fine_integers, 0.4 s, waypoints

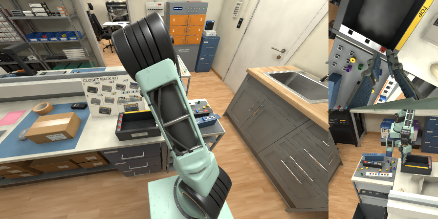R 518 63 141, 0 0 -100, 76 65 0, 17. Base. Camera -2 119 675, 68 -14 -72, -21 -98 0
51770,6287,14056,13093,28549,-9,1670,0,0,0

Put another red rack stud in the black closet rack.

50627,-1647,15523,17552,26264,-301,2399,-9,14,-2
